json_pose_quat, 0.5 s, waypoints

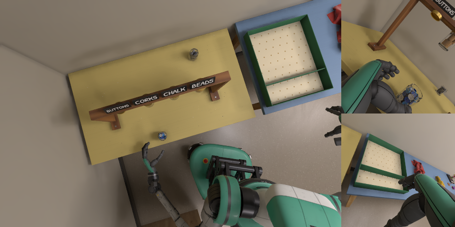R 445 -220 353, 0 0 -100, 100 0 0, 96, tips 15 -12 123, 21 106 124, 4 106 125, -13 107 122, -28 104 102. L 193 543 80, 92 -34 -17, -35 -94 -1, 80, tips 15 1 125, 21 -94 125, 4 -94 126, -13 -95 121, -27 -95 107. Base. Camera 327 463 1247, 7 2 -100, 14 -99 -1
{"right": {"position": [0.445, -0.220, 0.353], "rotation": [0.000, -0.707, -0.707, 0.001], "gripper": 0.096, "thumb": [0.015, -0.012, 0.123], "index": [0.021, 0.106, 0.124], "middle": [0.004, 0.106, 0.125], "ring": [-0.013, 0.107, 0.122], "little": [-0.028, 0.104, 0.102]}, "left": {"position": [0.193, 0.543, 0.080], "rotation": [0.109, 0.753, -0.140, 0.634], "gripper": 0.080, "thumb": [0.015, 0.001, 0.125], "index": [0.021, -0.094, 0.125], "middle": [0.004, -0.094, 0.126], "ring": [-0.013, -0.095, 0.121], "little": [-0.027, -0.095, 0.107]}, "base": [0.000, 0.000, 0.000]}

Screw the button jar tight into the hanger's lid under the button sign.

{"right": {"position": [0.445, -0.220, 0.352], "rotation": [0.000, -0.707, -0.707, 0.000]}, "left": {"position": [0.220, 0.532, 0.070], "rotation": [0.109, 0.754, -0.139, 0.633], "gripper": 0.070, "thumb": [0.015, -0.004, 0.125], "index": [0.021, -0.089, 0.126], "middle": [0.004, -0.089, 0.126], "ring": [-0.013, -0.089, 0.121], "little": [-0.027, -0.093, 0.108]}}
